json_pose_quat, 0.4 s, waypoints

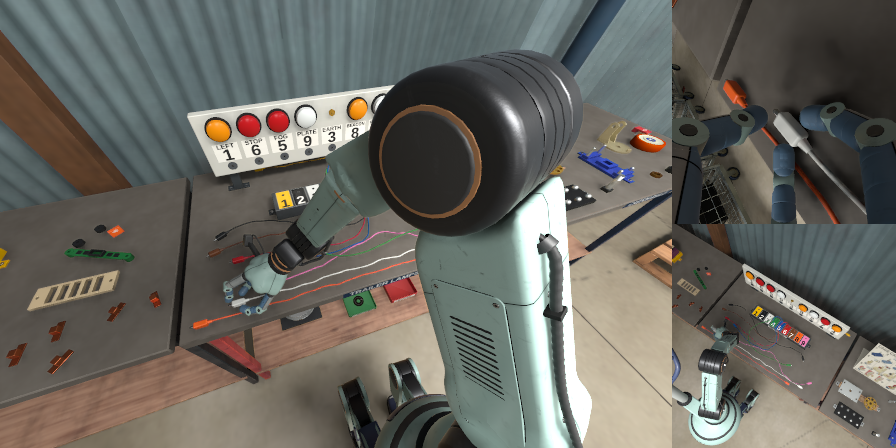R 345 330 22, 0 74 -67, 0 -67 -74, 29, tips 0 -23 147, 20 11 147, -20 11 147. Base. Head -18 50. Camera 54 186 567, 61 -20 -76, -31 -95 0
{"arm": {"position": [0.345, 0.330, 0.022], "rotation": [0.407, -0.913, 0.000, 0.002], "gripper": 0.029, "thumb": [0.000, -0.023, 0.147], "index": [0.020, 0.011, 0.147], "middle": [-0.020, 0.011, 0.147]}, "base": [0.000, 0.000, 0.000], "head": [-0.319, 0.867]}

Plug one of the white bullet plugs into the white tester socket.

{"arm": {"position": [0.345, 0.330, 0.020], "rotation": [0.404, -0.915, -0.004, 0.000], "gripper": 0.020, "thumb": [0.000, -0.018, 0.146], "index": [0.017, 0.009, 0.146], "middle": [-0.016, 0.009, 0.146]}, "head": [-0.317, 0.866]}
